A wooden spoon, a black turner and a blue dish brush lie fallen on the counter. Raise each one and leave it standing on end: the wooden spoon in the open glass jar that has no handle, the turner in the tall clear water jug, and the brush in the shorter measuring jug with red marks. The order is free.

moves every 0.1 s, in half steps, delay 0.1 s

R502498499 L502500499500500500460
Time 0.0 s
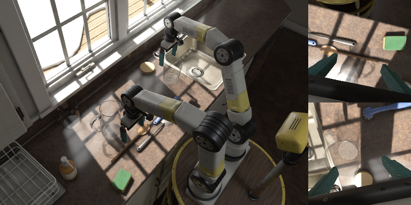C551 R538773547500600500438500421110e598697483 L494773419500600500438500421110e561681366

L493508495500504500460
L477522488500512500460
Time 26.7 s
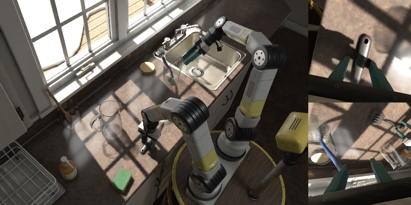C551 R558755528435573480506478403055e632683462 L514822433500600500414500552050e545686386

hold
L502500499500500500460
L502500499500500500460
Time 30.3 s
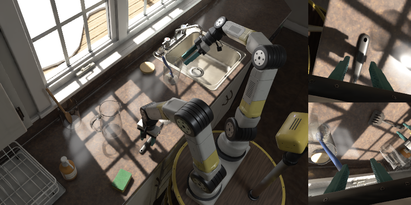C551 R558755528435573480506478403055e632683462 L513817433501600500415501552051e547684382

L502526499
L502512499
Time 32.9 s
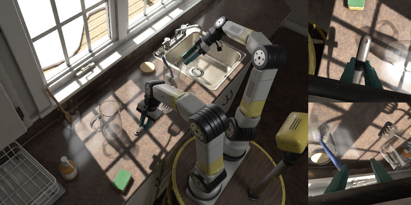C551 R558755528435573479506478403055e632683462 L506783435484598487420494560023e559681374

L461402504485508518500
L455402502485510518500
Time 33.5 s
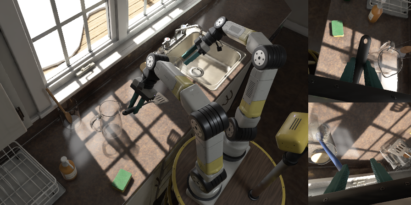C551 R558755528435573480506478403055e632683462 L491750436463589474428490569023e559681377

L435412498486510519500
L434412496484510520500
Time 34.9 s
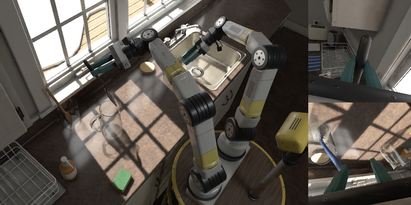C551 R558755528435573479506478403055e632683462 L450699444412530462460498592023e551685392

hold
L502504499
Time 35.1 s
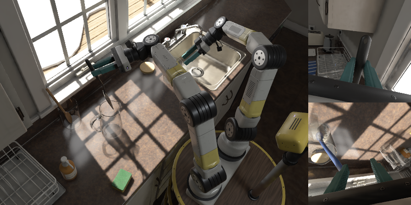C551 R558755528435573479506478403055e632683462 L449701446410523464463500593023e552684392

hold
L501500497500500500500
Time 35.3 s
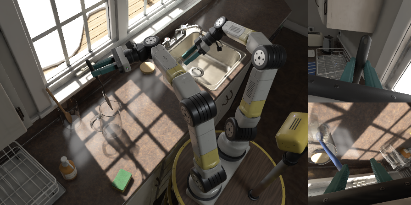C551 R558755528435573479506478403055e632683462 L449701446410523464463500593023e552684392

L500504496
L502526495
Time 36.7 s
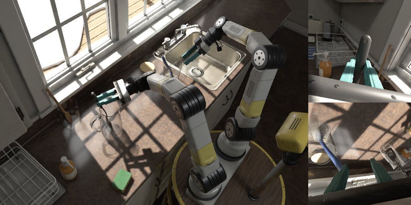C551 R558755528435573480506478403055e632683462 L449753445410522464463500593023e544690403

L503520496
hold
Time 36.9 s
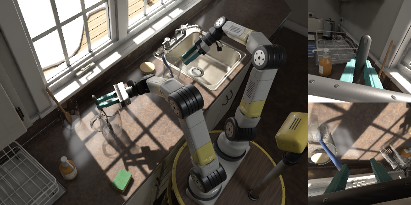C551 R558755528435573480506478403055e632683462 L449757445410522464463500593023e543691405

hold
L502502499500500500531
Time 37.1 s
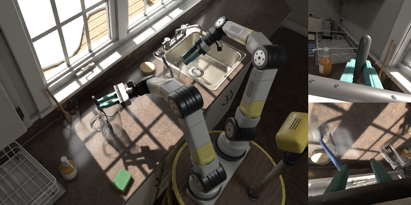C551 R558755528435573480506478403055e632683462 L450758445410522464463500593023e543692405

hold
hold
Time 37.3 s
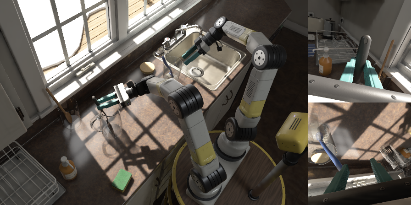C551 R558755528435573480506478403055e632683462 L450758445410522463462500593023e543692405

hold
L501500497
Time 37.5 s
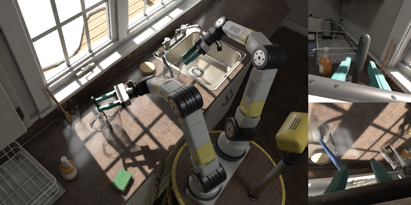C551 R558755528435573479506478403055e632683462 L450758445410522463463500593053e543692405

hold
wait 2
L516494505
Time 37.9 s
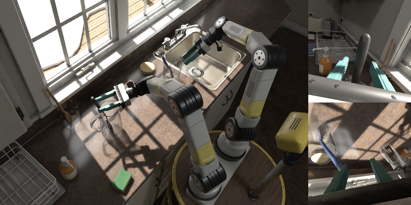C551 R558755528435573479506478403055e632683462 L450758445410522463463500593054e543692405

L536488512
L557482521
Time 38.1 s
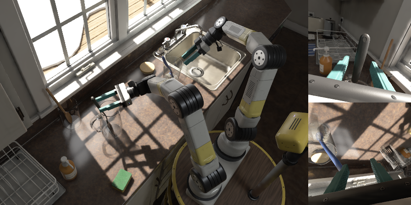C551 R558755528435573479506478403055e632683462 L452758446410522464463500593054e543692405

L571476525
L579470527
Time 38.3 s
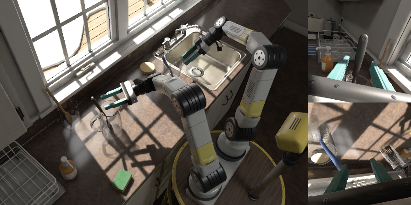C551 R558755528435573479506478403055e632683462 L459755449409522464463500593054e546691405

L582464528
L580462529
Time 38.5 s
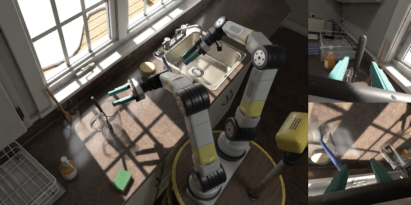C551 R558755528435573479506478403055e632683462 L468752453409522464463500593054e549689406

L576460529
L560466521
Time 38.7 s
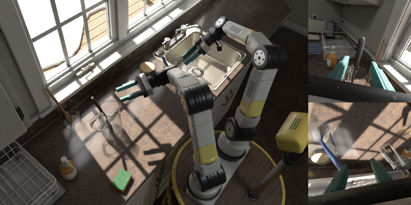C551 R558755528435573479506478403055e632683462 L477748456409522464463500593054e553688406

L541476512
L518488504
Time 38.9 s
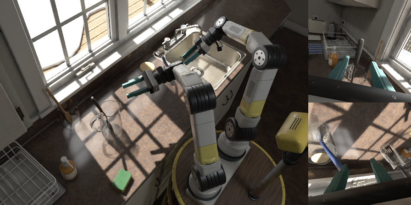C551 R558755528435573479506478403055e632683462 L483744459409522464463500593054e555688406

L506496499
hold
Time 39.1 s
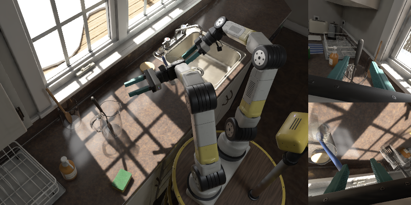C551 R558755528435573479506478403055e632683462 L484743459410522464463500593054e556688406

hold
hold
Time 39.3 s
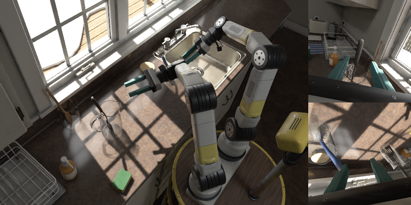C551 R558755528435573479506478403055e632683462 L485743460410522464463500593054e556688406

hold
hold
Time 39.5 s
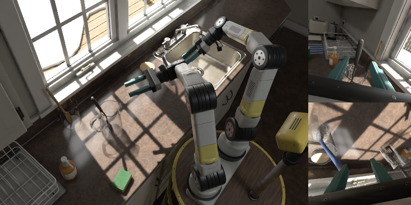C551 R558755528435573479506478403055e632683462 L485743460410522464463500593054e556688406

hold
hold
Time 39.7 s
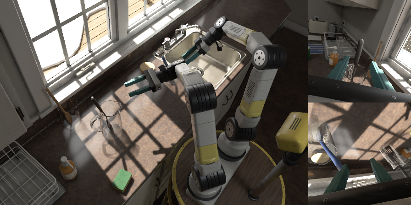C551 R558755528435573479506478403055e632683462 L485743459410522463463500593054e556688406

hold
hold
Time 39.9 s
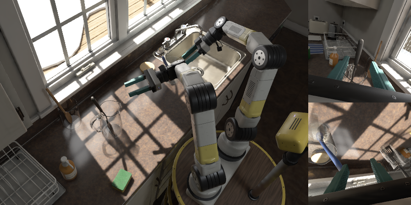C551 R558755528435573479506478403055e632683462 L485743459410522463463500593054e556688406

done
